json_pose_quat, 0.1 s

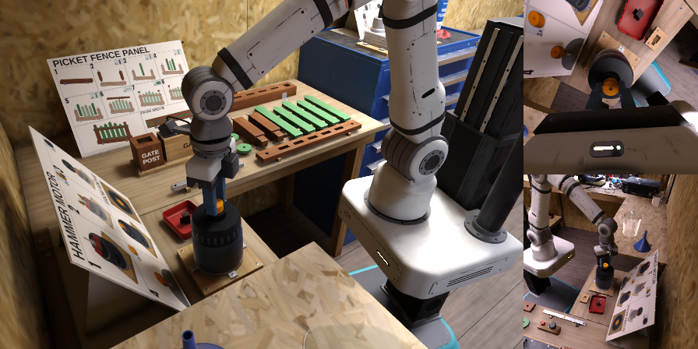R 531 13 168, 0 0 -100, -62 -79 0, 29. Camera 636 533 614, -29 -76 -58, -94 34 2
{"arm": {"position": [0.531, 0.013, 0.168], "rotation": [0.001, -0.945, 0.327, 0.002], "gripper": 0.029}}

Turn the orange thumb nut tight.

{"arm": {"position": [0.532, 0.012, 0.167], "rotation": [0.001, -0.826, 0.563, 0.002], "gripper": 0.000}}
